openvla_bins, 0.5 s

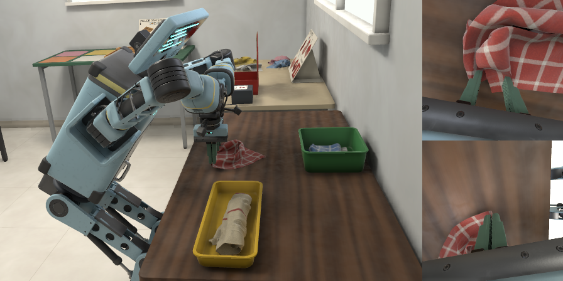R 5 65 1530, 6 93 36, -99 1 13, 2. L 23 20 1705, 6 93 36, -12 36 -92, 36. Base. Camera 645, -6 -93 -35

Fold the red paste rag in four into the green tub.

128 128 128 128 128 128 7 128 130 129 128 128 128 85 128 128 128
